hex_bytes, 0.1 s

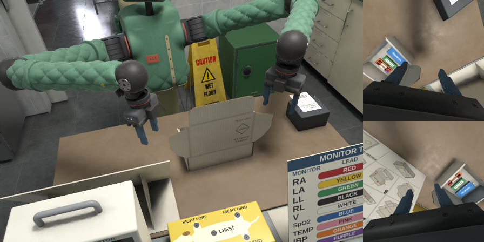R -153 622 644, 8 100 -5, 44 1 90, 55. L 270 623 743, -6 100 -7, 80 1 -59, 79. Base. Camera 832, -6 67 74, 100 8 0

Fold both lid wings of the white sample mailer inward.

72B87B8367E87F78028117697AA835800800800803800800800
